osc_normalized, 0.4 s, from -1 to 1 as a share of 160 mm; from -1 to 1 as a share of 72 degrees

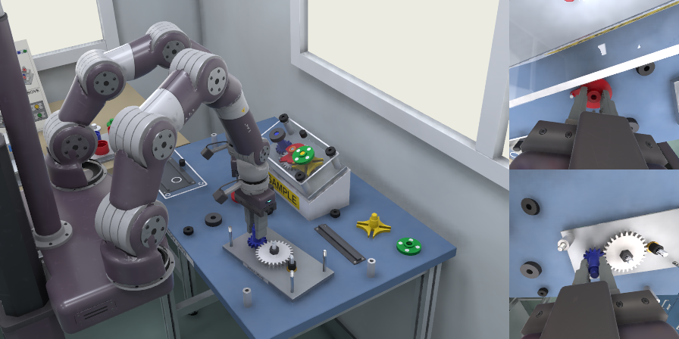R 391 -57 59, 0 0 -100, 16 -99 0, 21. L 469 148 27, 1 -1 -100, -50 -87 0, 27. Base. Camera -193 -1113 998, 41 74 -54, 86 -51 -4

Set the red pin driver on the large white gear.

[0.000, 0.000, 0.000, 0.000, 0.000, 0.000, 0.32, -0.002, -0.001, -0.004, 0.000, 0.000, 0.000, 1.00, 0.000, 0.000, 0.000]
